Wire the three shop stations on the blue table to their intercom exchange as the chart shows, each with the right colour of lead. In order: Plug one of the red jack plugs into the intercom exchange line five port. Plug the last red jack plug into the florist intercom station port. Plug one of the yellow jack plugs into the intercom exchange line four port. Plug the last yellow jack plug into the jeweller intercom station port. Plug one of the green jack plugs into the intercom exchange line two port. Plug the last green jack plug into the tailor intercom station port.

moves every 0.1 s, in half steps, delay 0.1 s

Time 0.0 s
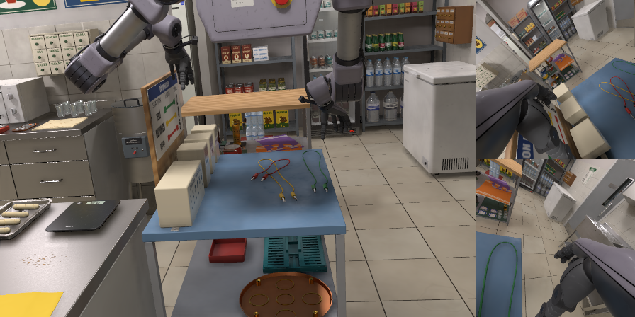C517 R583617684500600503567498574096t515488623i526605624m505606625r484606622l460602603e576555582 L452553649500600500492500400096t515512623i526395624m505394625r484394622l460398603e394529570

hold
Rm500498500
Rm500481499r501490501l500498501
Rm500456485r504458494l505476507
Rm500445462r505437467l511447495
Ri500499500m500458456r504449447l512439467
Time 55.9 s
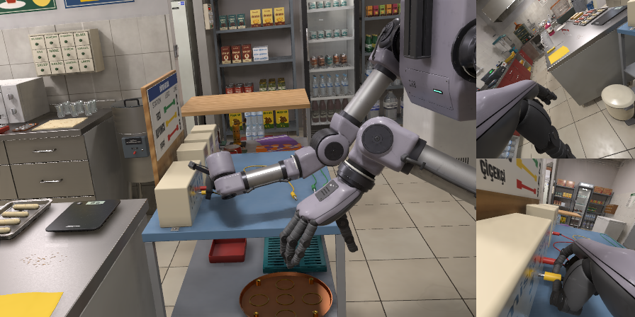C517 R465638599461588527527483595001t512535606i522556609m505546562r488543555l472540551e557593560 L530602432500600500600500509096t515512623i526395624m505394625r484394622l460398603e616578388

R464492498t508523488i498477483
R477494499t508523487i498476481
R499498498498492501500t509523487
R509500499499486498500
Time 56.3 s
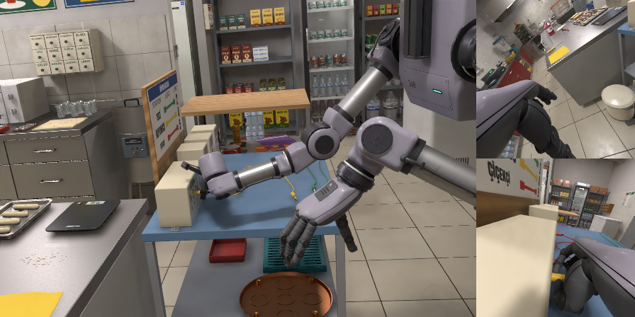C517 R461638600461588528530483594000t510536606i522556610m505546562r488543555l472540551e551589560 L530602432500600500600500509096t515512623i526395624m505394625r484394622l460398603e616578388

R509500499
hold
hold
R506502498500498500500t506518490i499480486
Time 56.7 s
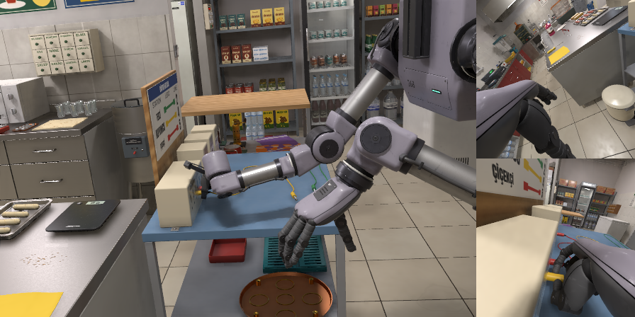C517 R461638600460588526525483595000t512536607i522556610m505546562r488543555l472540551e555592561 L529602432500600500600500509096t515512623i526395624m505394625r484394622l460398603e616578388

R504502499t502507497i499492496
Rt500499500i500500501
Ri500501500
Rt500500499
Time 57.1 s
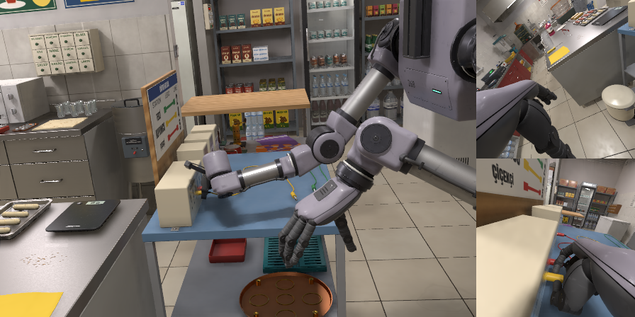C517 R461638599460588525524484596002t511534608i522557611m505546562r488543555l472540551e555592561 L529602432500600500600500509096t515512623i526395624m505394625r484394622l460398603e616578388

R503502500t500500499i500501499
Rt500498499i500503499
Rt501495500i501506499m500499503r500499503l500499502
Rt503495501m500499506r500499505l500499504
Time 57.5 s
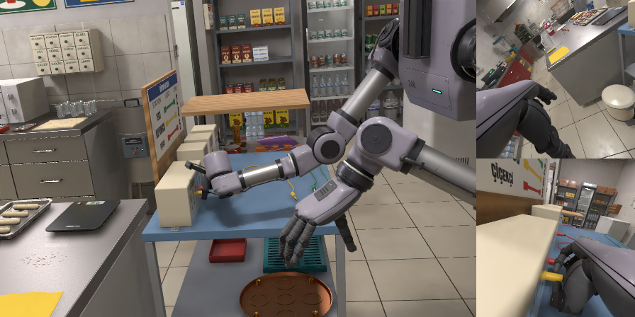C517 R462638600460588525524484596005t511532607i522560610m505546562r488543556l472540551e556593561 L529602432500600500600500509096t515512623i526395624m505394625r484394622l460398603e616578388

Rt503497501i500502499r500499505l500499504
Rt502501501m500500506r500499506l500499505
Rt501502500i500499500m500500505r500499505l500499504
Rm500499505r500499504l500499504
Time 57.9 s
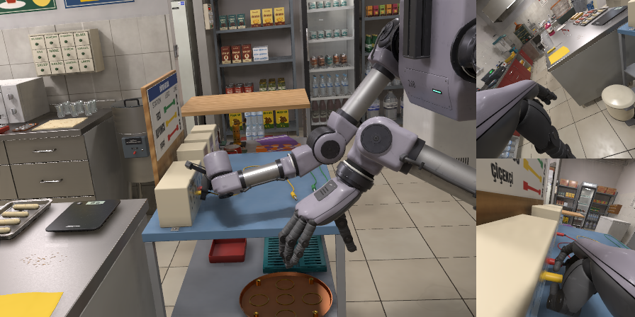C517 R462638600460588525524484596010t514529608i522563609m505544569r489541562l473539556e556593561 L529602432500600500600500509096t515512623i526395624m505394625r484394622l460398603e616578388

R501500502501504504500m500499504l500499502
R504502499501508509500t501500500r500499501
R507504500503512510500
R506504498503512510500r500500501
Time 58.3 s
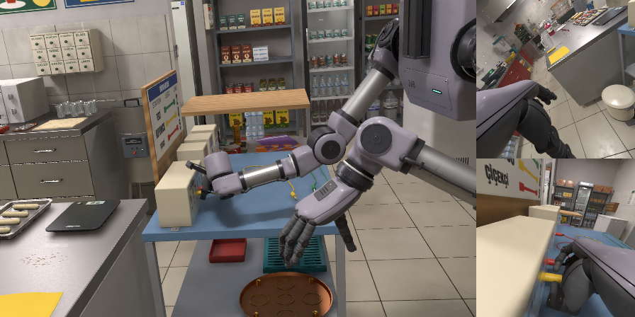C517 R462638600457586527528484595008t515530608i522563610m505543574r489540565l473538559e556593561 L529602432500600500600500509096t515512623i526395624m505394625r484394622l460398603e616578388

R504502499
hold
hold
hold
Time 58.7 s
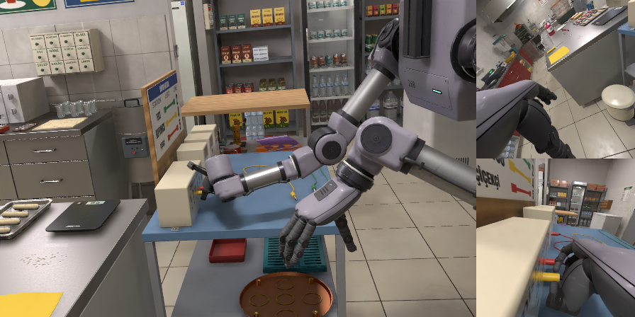C517 R463638600455584530533484593008t516530608i522562610m505543574r489540566l473538559e556593560 L529602432500600500600500509096t515512623i526395624m505394625r484394622l460398603e616578388

Rt500501500i500498500
Rt500505500i500495500
hold
Rt500499500i500495500
Rt500498500i500499500
Rt501509496i499491495m500500498r500500498l500500499
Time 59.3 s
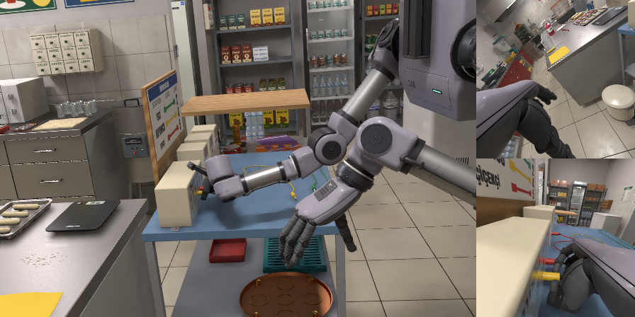C517 R463638600455584530533484593003t516533608i522558610m505543574r489540566l473538559e556593560 L529602431500600500600500509096t515512623i526395624m505394625r484394622l460398603e616578388

Rt503520490i499484488m500500497r500500497l500500497
Rt502517491i499486490m500500497
R497500500t502512495i499489494m500500497r500500497
R492498499501506502500m500500497r500500497l500500498
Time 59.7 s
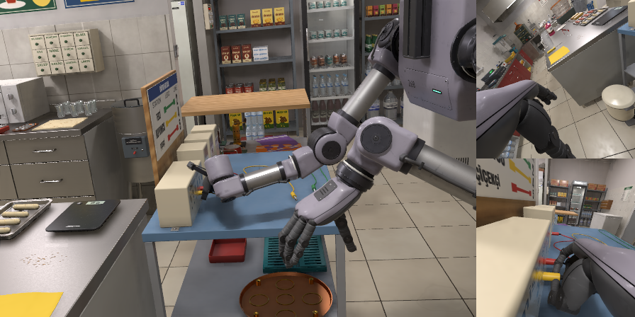C517 R463638600455584530533484593000t515534607i522556608m505543572r489540564l473538557e556593560 L529602432500600500600500509096t515512623i526395624m505394625r484394622l460398603e616578388

R483496497500512503500t503514494i499487493m500500497l500500498
R473496497500512503500t504517492i499485491m500500497r500500497l500500498
R466494497500510503500t505519491i499482489m500500497l500501498
R470494497t507519490i498480486m500500497r500501497l500501498
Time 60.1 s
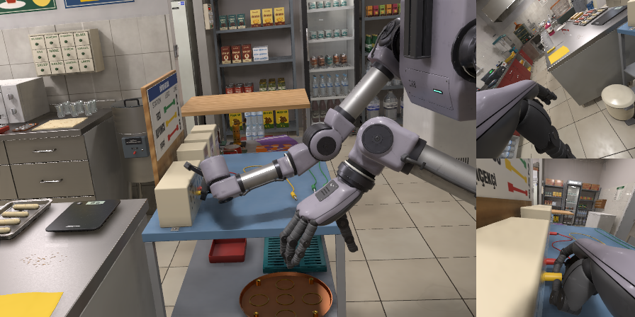C517 R462639600457584533539484591000t512536606i522556609m505544568r489540560l473538555e551589559 L530602432500600500600500509096t515512623i526395624m505394625r484394622l460398603e616578388

R477494495t508521489i498478485m500500497l500501498
R480496497t509521488i498477483m500500497r500501498l500501498
R480496500m500501498r500501498
R481494501l500501499
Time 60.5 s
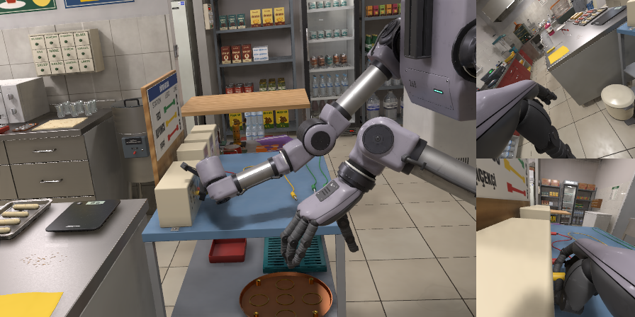C517 R460639600457584535542484590000t509538605i522556608m505544564r488541557l472539552e548585559 L530602432500600500600500509096t515512623i526395624m505394625r484394622l460398603e616578388

R482492503
R483490500
R482490498
hold
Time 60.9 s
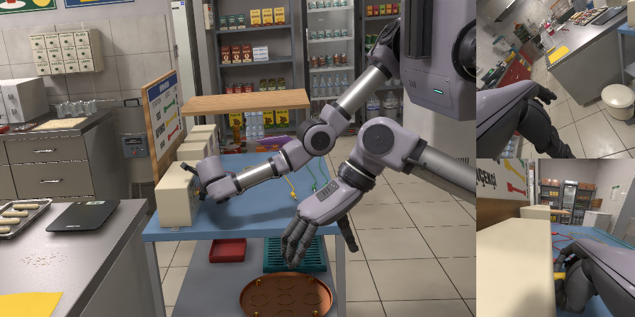C517 R460638600457584534542485590000t509538605i522556609m505545563r488542556l472540551e548585559 L530602432500600500600500509096t515512623i526395624m505394625r484394622l460398603e616578388

R483494497
R492496499500492500500
R501498502499486498500
R504498502499488498500
hold
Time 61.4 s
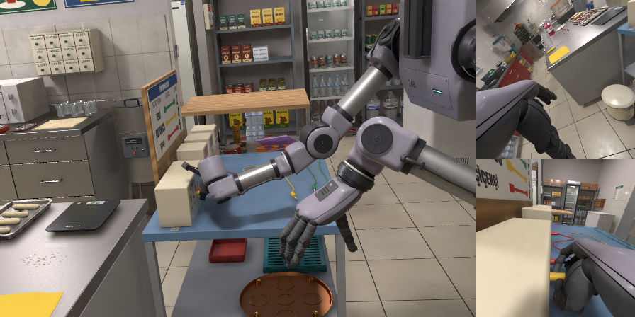C517 R461638600456584532538485591000t510538606i522557609m505545563r488542556l472540551e552589559 L529602432500600500600500509096t515512623i526395624m505394625r484394622l460398603e616578388

hold
R498500501502498499500
hold
hold
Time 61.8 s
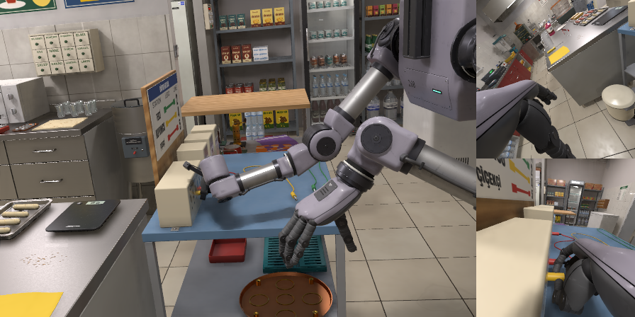C517 R461638600456584532536484592000t510538606i522556609m505545563r488542556l472540551e553590560 L529602431500600500600500509096t515512623i526395624m505394625r484394622l460398603e616578388

R500500500t507517491i499482487r500501500
Rt502506498i499493497
R503500500t500499500i500499500r500499500
R504496499500498500500i500501500r500499500
R513482493499494498500
R522466489499488498500t500500499i500501499
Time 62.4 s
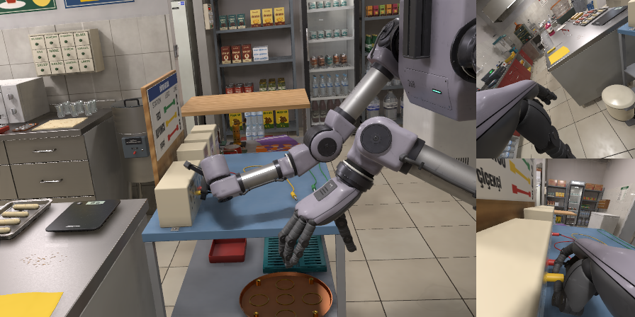C517 R461637599456584531535484592001t510535607i522558610m505545563r488542556l472540551e554591560 L529602432500600500600500509096t515512623i526395624m505394625r484394622l460398603e616578388

R537452490499480498500t500498500i500503500m500500501
R548446498498472497500t503493501i501507500m500499505r500499505l500499504
R560458511498466497500t504494501m500498507r500499506l501498505
R564476521498462497500t504495501m500499507r500500507l501498506
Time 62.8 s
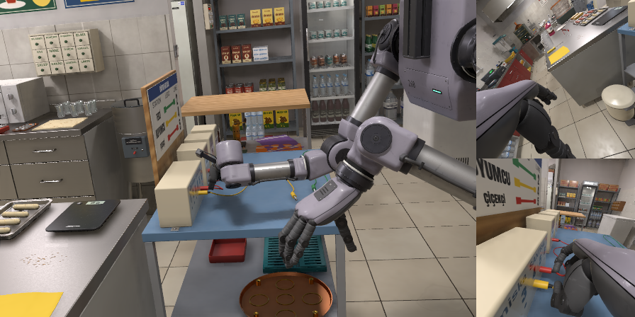C517 R471627598452586520516486598008t512530607i522563609m505543568r489541560l473539554e570602561 L529602431500600500600500509096t515512623i526395624m505394625r484394622l460398603e616578388

R565492515497460495500t503498501m500500506r500499505l500499504
R562496500497460495500r500499504l500500503
R562500487495460496500l500500502
R563502482495460496500m500500501
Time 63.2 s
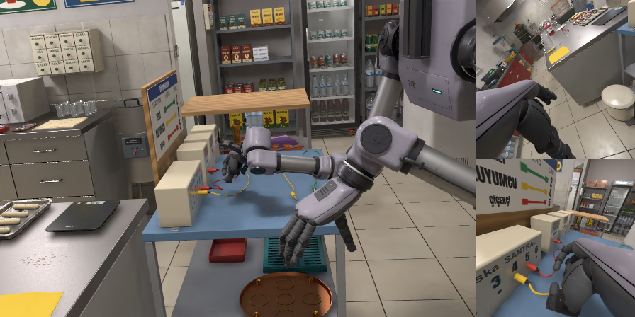C517 R482626599451587506491488599011t515528608i522565609m505543573r489540565l473538559e584608566 L529602432500600500600500509096t515512623i526395624m505394625r484394622l460398603e616578388

R562504480495460496500
R561504478497460495500
R562506477495460496500
R562506477494460495500
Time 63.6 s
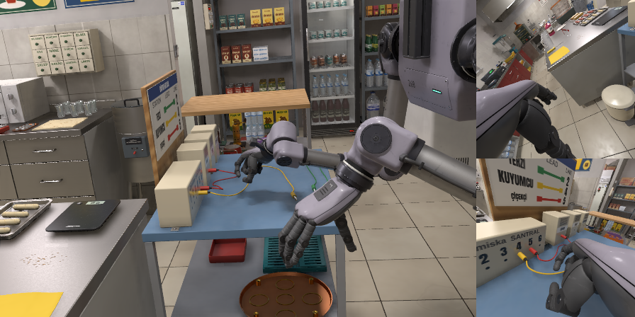C517 R495626594455589490463491593011t515528608i522565609m505543574r489540566l473537559e602612570 L529602432500600500600500509096t515512623i526395624m505394625r484394622l460398603e616578388

R562506477494460495500
R560504477494460495500
R560506477495460496500
R561506476494458495500
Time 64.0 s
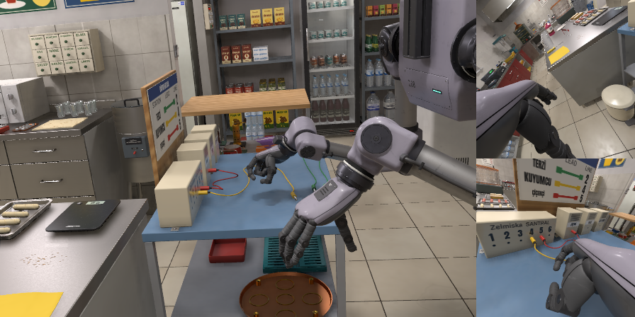C517 R508628588463589475439496579011t515528608i522565609m505543574r489540566l473537559e618612577 L529602432500600500600500509096t515512623i526395624m505394625r484394622l460398603e616578388

R562506477494458495500
R560504477494460495500
R560506477494460495500
R560506477494460495500
